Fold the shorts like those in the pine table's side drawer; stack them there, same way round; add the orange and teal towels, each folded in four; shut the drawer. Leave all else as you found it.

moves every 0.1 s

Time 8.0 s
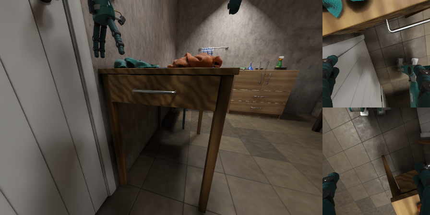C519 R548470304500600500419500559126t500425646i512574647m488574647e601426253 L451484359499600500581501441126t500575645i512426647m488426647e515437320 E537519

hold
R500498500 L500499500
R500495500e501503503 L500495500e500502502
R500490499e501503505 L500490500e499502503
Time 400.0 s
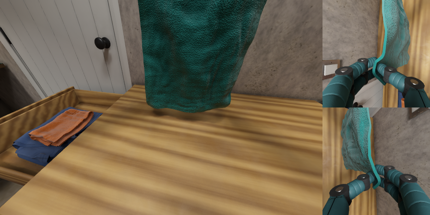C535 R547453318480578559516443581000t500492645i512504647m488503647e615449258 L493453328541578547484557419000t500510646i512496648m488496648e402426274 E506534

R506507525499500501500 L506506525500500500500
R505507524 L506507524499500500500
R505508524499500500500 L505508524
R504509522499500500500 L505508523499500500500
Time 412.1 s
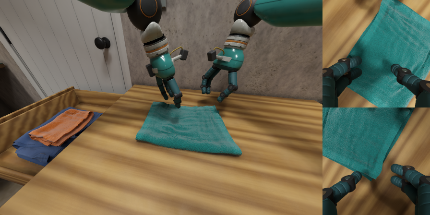C535 R546545340482598489459502591050t500466645i512533646m488533646e584486277 L510546329531595509540496409050t500534646i512467647m488467647e428464294 E506534

R496498503501483497500 L512498481499483500500e508488501
R496498503501484497500 L512498481500483500500e510488501
R496498503501484497500 L512498481500483500500e512489501
R496496503501484498500 L513497482500483499500e513490500
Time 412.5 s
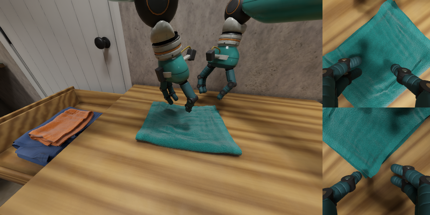C535 R545544342489599487438504578050t500466645i512533646m488533646e579483279 L515545321528594516561495421050t500534646i512467647m488467647e432458294 E506534

R496497502501483498500 L512498482500483499500
R496498503501484497500 L512497482500484500500
R496499502501487497500 L510498485500487500500
R497499502501491498500 L507498490500490500500
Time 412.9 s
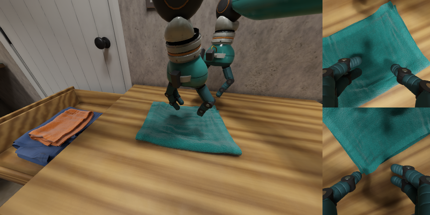C535 R543543343496599487422505562050t500466645i512533646m488533646e574482281 L520544314524594522577495437050t500534646i512467647m488467647e439456294 E506534

R498499501501495500500 L504499494
L501500498500498500500
R501500500500500500500
R500500500
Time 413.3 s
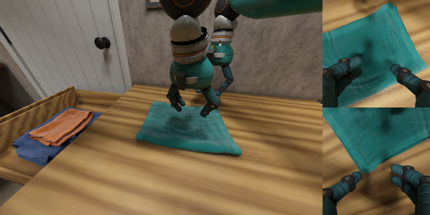C535 R543543343497599487419505559050t500466645i512533646m488533646e573482281 L521544313523594524581495441050t500534646i512467647m488467647e440456294 E506534

B500500501
B499498508
B498494522
B497490538
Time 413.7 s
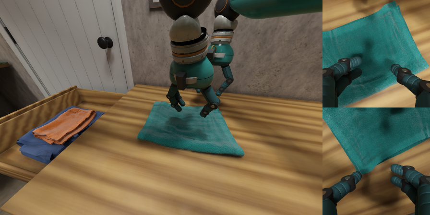C535 R543543343497599487419505559050t500466645i512533646m488533646e574481281 L521544313523594523580495441050t500534646i512467647m488467647e440456294 E506534

B496487552
B496484562
B496482568
B495482571
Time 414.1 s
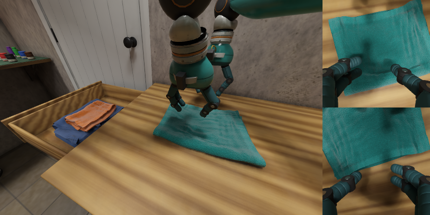C535 R543543343497599487419505559050t500466645i512533646m488533646e573481281 L521544313523594524580495441050t500534646i512467647m488467647e440456294 E506534

L501500500 B495482570
B496483564
B496486555
B497489543
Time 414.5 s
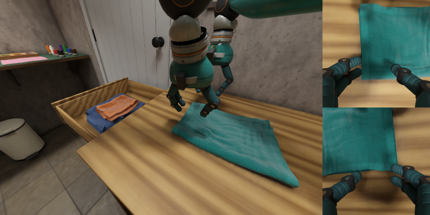C535 R543543343497599487419505559050t500466645i512533646m488533646e573481281 L521544313523594524580495441050t500534646i512467647m488467647e440456294 E506534

B498493528
B499497512
hold
hold
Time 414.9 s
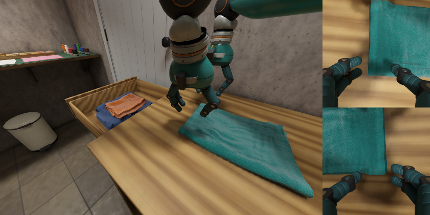C535 R543543343497599487419505559050t500466645i512533646m488533646e573482281 L521544313523594524580495441050t500534646i512467647m488467647e440456294 E506534

R500503500 L500503500 B500500501
R500507500 L501507500499500501500
R499512500499499500500 L501512499499499501500
R499515500 L501515499499499502500
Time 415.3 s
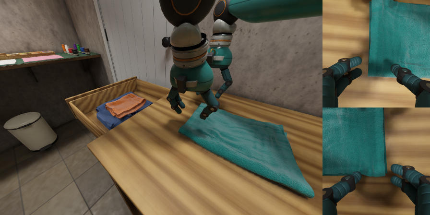C535 R543546343497599487419505559050t500466645i512533646m488533646e572483281 L521546313522595523581495441050t500534646i512467647m488467647e441458295 E506534

R499516500500499500500 L501516499498499502500
R499516499500499500500 L501516500498499502500
R499516499499499500500 L501517499499499502500
R499516500499499500500 L501516500499499502500
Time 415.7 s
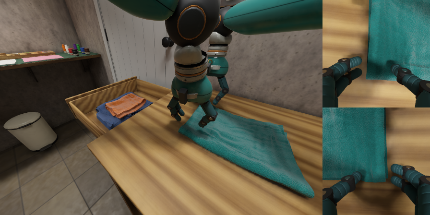C535 R542553343497599486418506557050t500466645i512533646m488533646e569486281 L521553312519596521582496443050t500534646i512467647m488467647e444462295 E506534

R499513500 L501513500499499501500
R500510500500499500500 L501509500499499501500
L501505500
hold
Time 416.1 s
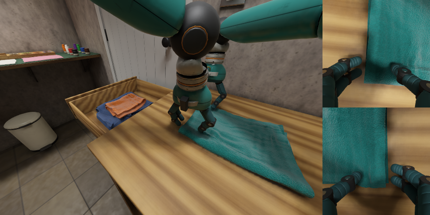C535 R542557342497599485417506556050t500466645i512533646m488533646e567488281 L522558312517597520583497444050t500534646i512467647m488467647e446466295 E506534

R500500500
hold
hold
R500501500 L500501500
R500502500 L500502500
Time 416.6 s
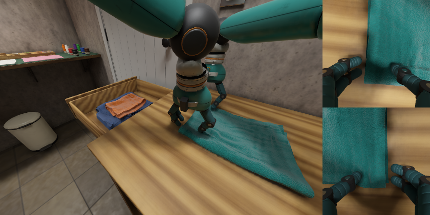C535 R542557343497599485417506556050t500466645i512533646m488533646e567488281 L522558312517597520583497444050t500534646i512467647m488467647e446466295 E506534

R500503500 L500503500
R500503499 L501503501
R500503499 L501503501
R500503500 L500503500
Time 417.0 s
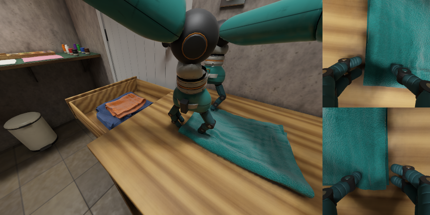C535 R542558342497599485417506556050t500466645i512533646m488533646e567488281 L522559312517597520583497444050t500534646i512467647m488467647e447467295 E506534

R500503500 L500503501
R500503499
R500504499 L501502501
R500503500 L501503500
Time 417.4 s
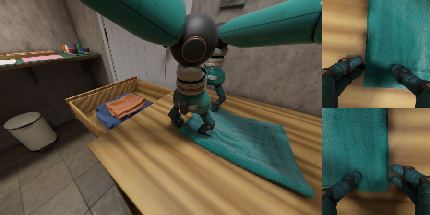C535 R542560342497599485417506556050t500466645i512533646m488533646e566489280 L522561313517597520583497444050t500534646i512467647m488467647e447468295 E506534

R500503500 L501503500
R500503499 L500503501
R500503499
L501503500
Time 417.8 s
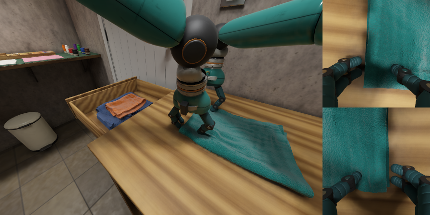C535 R542560342497599486417506556050t500466645i512533646m488533646e566489280 L522561313517597520583497444050t500534645i512467647m488467646e447468295 E506534

R500503500m500500501
Rm500501501
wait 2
Rt500505500i500495500m500496501 Lt500495500i500505500m500504500
hold
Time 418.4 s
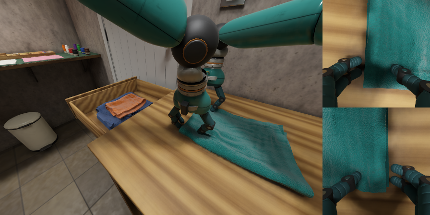C535 R542560342497599486417505556049t500466645i512532646m488532646e566489281 L522561313517597520583497444049t500533645i512468647m488467646e447468295 E506534

R500502499t500505500i500495500 L500502500t500495500i500505500
R501502499t500505500i500495500m500495500 Lt500495500i500505500
Rt500505500i500495500 Lt500495500i500505500m500504500
R501501499t500505500i500495500m500495500 Lt500495500i500505500m500500501
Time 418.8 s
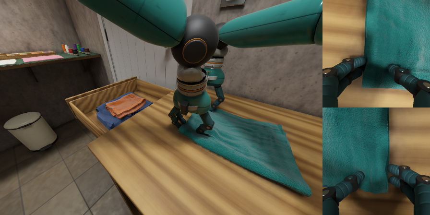C535 R542560342497599486417505556039t500471646i512526646m488530646e566489280 L522561313517597520583497444040t500528646i512474647m488468646e447468295 E506534

Rt500505500i500495500m500495500 Lt500495500i500505500
Rt500505500i500495500m500496500 Lt500495500i500505500m500499500
R500502500t500505500i500495500m500496500 Lt500495500i500505500
Rt500506500i500495500m500496500 Lt500494500i500505500
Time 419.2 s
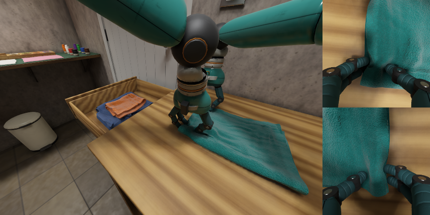C535 R542560342497599485417506556030t500476646i512520647m488525646e566489280 L523561313517597520583497444034t500524646i512480647m488467646e447468295 E506534

Rt500506500i500495500m500496500 Lt500494500i500505500
Rt500506499i500495500m500496500 Lt500494500i500505500
Rt500506499i500495500m500496500 Lt500494500i500505500
Rt500506499i500495500m500496500 L499503501t500493499i500506499
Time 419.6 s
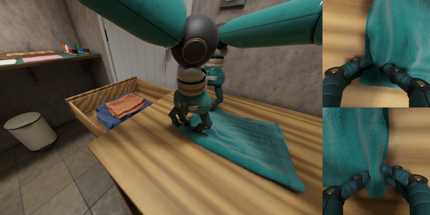C535 R542560342498599485418506556020t500481646i512515647m488521646e566489280 L523561313518596520583496444026t500519646i512485647m488467646e447468295 E506534

R499503501t500505500i500495500m500496500 Lt500493499i500506500
Rt500505500i500495500m500496500 Lt500493499i500505500
Rt500501500i500494500m500496501 Lt500499499i500505500
Rt500500499i500494499m500495500 Li500506500
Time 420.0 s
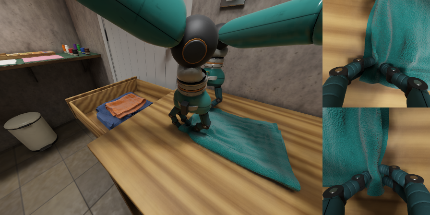C535 R542560342498599485418506556014t500483646i512511647m488517647e566489281 L523561313518596520583496444019t500515646i512490647m488467646e447468295 E506534

Ri500493499m500495500 L499504501i500506500
R500502500i500493499m500494500 Li500507499
Rt500501500i500493499m500495500 L499503500i500507499
R500503500i500493499m500494500 Lt500491497i500509496m500507500
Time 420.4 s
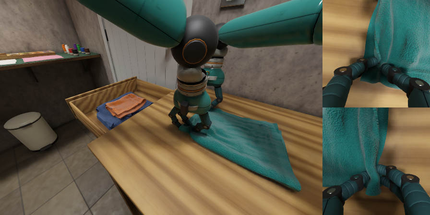C535 R542560342497599485417506556011t500481646i512507648m488512647e566489281 L523561313517596520583497444018t500516645i512495648m488468646e447468295 E506534

Rm500494500 Lt500481491i500515491m500515497
Rt500501500m500494500 Lt500473486i500521488m500522495
Ri500496498m500493499 Lt500475487i500521488
Rm500492499 L500502500m500512497
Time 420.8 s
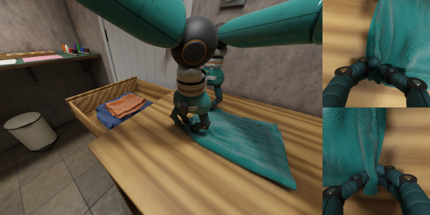C535 R542560342497599486417506556009t500480646i512505648m488507648e566489281 L523561313518596520583497444003t500510643i512497646m488483643e447468295 E506534

R501502499t500503499i500495498m500497498 L500503500t500477488i500522488
Rt500513495i500488494m500490495 Li500523488
R501503500t500523490i500480490m500483491 Lm500508497
Rt500529486i500476486m500478488 Li500524488m500509497
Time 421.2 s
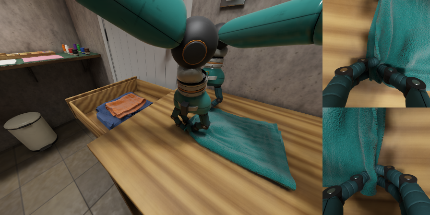C535 R542560342497599485417506556005t500481645i512503647m488504647e566489281 L523561313518596520583497444002t500509643i512496647m488484644e447469295 E506534

hold
Ri500477487 Lt500477487
R500503500m500480489
Rt500526487 Lm500508497
L499504500
hold
hold
hold
L499503500
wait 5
L499504500
hold
L499503500
hold
hold
R500503500 L499504500
hold
hold
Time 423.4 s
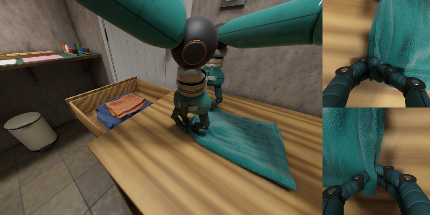C535 R542560342498599485417506556004t500483645i512503647m488504646e566489281 L523561313518596520583497444001t500509644i512496647m488485643e447469295 E506534

R502500500500500501500 L500500499
R503496499500500502500 L501496498500500501500
R505490497500500503500 L503491497500500502500m500508497
R507485496500500504500 L505486495501500502500t500479489i500523488m500506498
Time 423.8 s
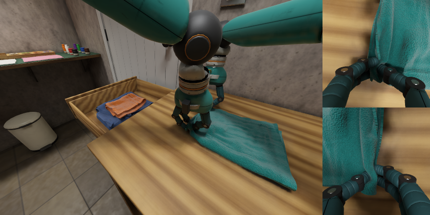C535 R543558341495599485417504556003t500483645i512502647m488504646e570489280 L523559312516597520583498444000t500508643i512496647m488486643e448467295 E506534

R508484495500500504500 L506484494501500502500t500485493i500518492m500501500
R508485495500500504500 L506485494t500490496i500514494m500497501
R509487494500500504500 L508486494501500502500
R510487493499500504500 L509488493501500502500
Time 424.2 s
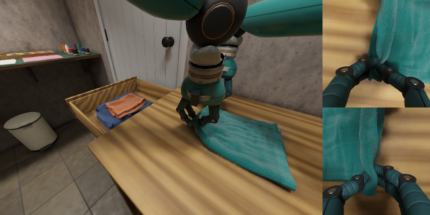C535 R546551339489598486417499556003t500483645i512502647m488504646e580488278 L526552310514597522583501444002t500508644i512496648m488483645e451463294 E506534

R510488493499500504500 L510488492501500502500
R510488493499500504500 L509488492501500503500e513488497
R511489492499500504500 L510488492502500503500
R511489492499500504500 L510489492
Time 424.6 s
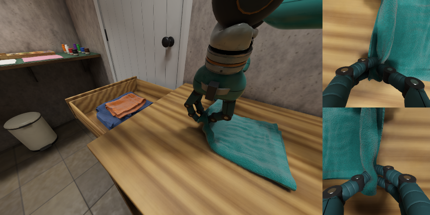C535 R550546336484597485417495556003t500483644i512502647m488504646e588487275 L530547307510597524583505444002t500508644i512496648m488482645e456458293 E506534

R509491494499500503500 L509491493501500501500
R506494496499500502500 L505494495
R503497498 L502497498500500501500
hold
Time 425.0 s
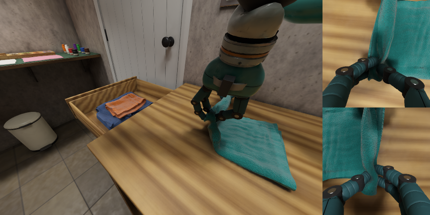C535 R553543334481597484418493556003t500483644i512503647m488504646e592487274 L533544305509596525583507444002t500508644i512496648m488482645e459456292 E506534

hold
hold
hold
R503499498500500501500 L503499497500500501500
R507498495500500502500 L507498495
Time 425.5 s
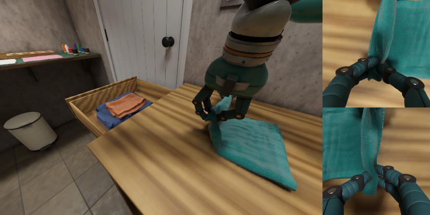C535 R554542334480597484418492556003t500483644i512503647m488504646e593487273 L534543304508597525582507444002t500508644i512496648m488482645e460456292 E506534

R512497492500500503500 L511497492501500502500
R514496490500500503500 L514496491501500503500
R515496490500500504500 L515496490501500503500
R515497490499500504500 L515497489502500503500
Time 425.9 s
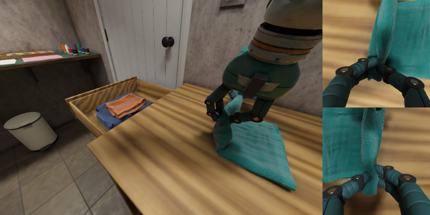C535 R560541330475595484418488556003t500484644i512503647m488504646e600488269 L539542300504596526582512444002t500508644i512496648m488482645e467456290 E506534

R515498489500499504500 L515498489502500504500
R515499489501499505500 L515499489502499504500
R515501489501500505500 L515501489502499504500
R515502490501500505500e517500486 L515502490502500504500e525501487
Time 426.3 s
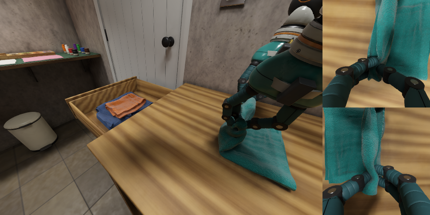C535 R566541325469594485419482556003t500484644i512503647m488504647e607489263 L546541295498596529581518445002t500508644i512496648m488482645e477457286 E506534

R515504490501500505500 L515504490502500505500
R514505490501500505500 L514505490502500505500
R514508490502499505500 L514507490503500505500
R513508490502499505500 L513508491503500504500
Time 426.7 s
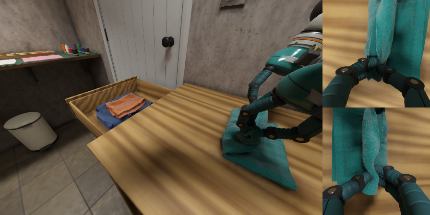C535 R572543321462592487420474554003t500484644i512503647m488504647e614490257 L552544291491594533580526446002t500508644i512496648m488482645e487459279 E506534

R512509491502500505500 L512510491502500504500
R512510492502500505500 L512511492502500504500
R511512492502500505500 L511513492502500504500
R510514492502500504500 L510514492502500504500
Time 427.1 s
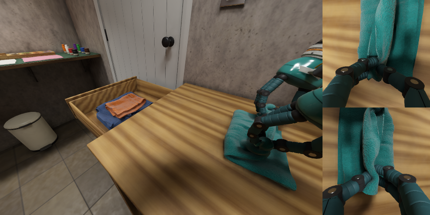C535 R577548317455589489422467553002t500484644i512503647m488505647e618493251 L557549288486593535578532446002t500508644i512496648m488482645e496464273 E506534

R509511494502500503500m500479488 L508511494502500504500
R506508496501499503500 L506508496
R503504498 L503504498501500501500
hold
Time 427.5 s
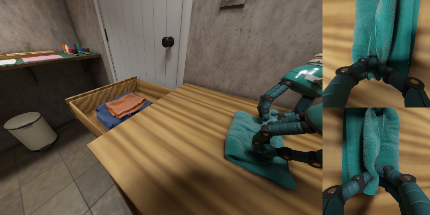C535 R579551316453587490423464552002t500484644i512503647m488505647e620495248 L559552286482591537577536447002t500508644i512496648m488482645e500468268 E506534

hold
hold
R501504499 L500504499
R502508499501500501500 L501508499
R502509499 L502510499501500501500
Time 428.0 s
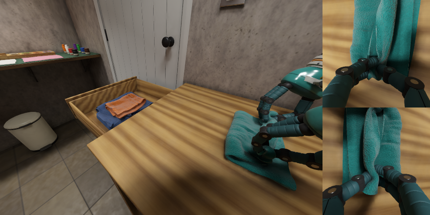C535 R579552316452587490423464552002t500484644i512503647m488505647e620496247 L559553286482591537577536447002t500508644i512496648m488482645e501470267 E506534

R501507499501500501500 L502509499
R501505499 L501506499
hold
hold
hold
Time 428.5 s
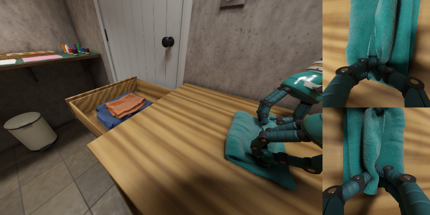C535 R580554315452587491423463552002t500484644i512503647m488505647e620497246 L559556286482591538577537447002t500508644i512496648m488482645e502472266 E506534

hold
Rt500520490i500482489m500484490 Lt500493497i500510495m500501500
Rt500506497i500500496m500501497 Lt500505500i500495498m500496501
Rt500491501i500518499m500518500 Lt500517501i500482499m500491501
Rt500486502i500522499m500521500 Lt500521502i500478499m500491501
Rt500485502i500523499m500522500 Lt500517501i500480499
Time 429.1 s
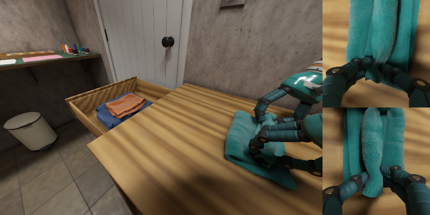C535 R580554315452587491423463552022t500478645i512517646m488518646e620497246 L559556286482591538577537447026t500522645i512482647m488475646e502472266 E506534

Rt500492501i500513500m500511500 Lt500508501i500489500
Rt500498500i500505500m500504500 Lt500502500i500496500
Rm500499500
R500500499
R501500499 L501500499
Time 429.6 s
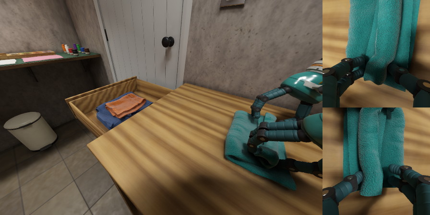C535 R580554315452587491423462552041t500470645i512529646m488528646e620497246 L559556286482591538577537447040t500529646i512472646m488472646e502472266 E506534

hold
hold
L501500500
R501500499
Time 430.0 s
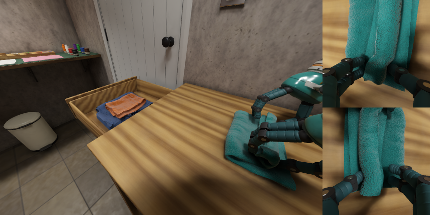C535 R580554315452587491423462552041t500471645i512529646m488528646e620497246 L560556286482591538577537447040t500529646i512472646m488472646e502472265 E506534

hold
L500500499
R500500500
hold
L501500500
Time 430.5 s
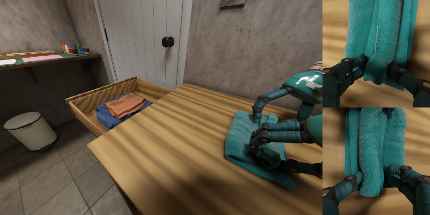C535 R580554315451587491423462552041t500471645i512529646m488528646e620497246 L560556285482591538577537447040t500529646i512472646m488472646e502472265 E506534

hold
hold
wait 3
E497501
E480503
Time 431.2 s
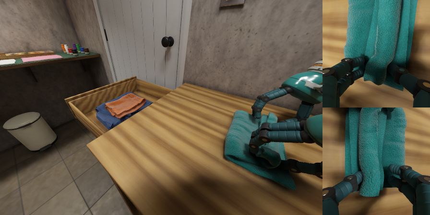C535 R580554315452587491423462551041t500471645i512529646m488528646e620497247 L560556286481591537577537448040t500529646i512472646m488472646e502472265 E505534

E450506
E416510
E388513
E373515
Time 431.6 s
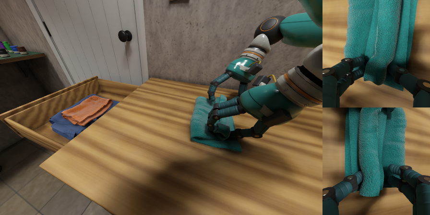C537 R545553338458587475410462522041t500471645i512529646m488528646e606496287 L536555303470591529590537478040t500529646i512472646m488472646e490471264 E485537

E373515
E390513
E421509
hold
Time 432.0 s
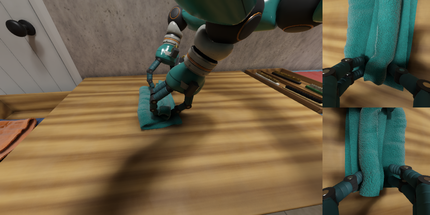C540 R493552347473587459409462480041t500471645i512529646m488528646e571495328 L501554312460591513591537519040t500529646i512472646m488472646e476470256 E459540

hold
hold
hold
R501500500
hold
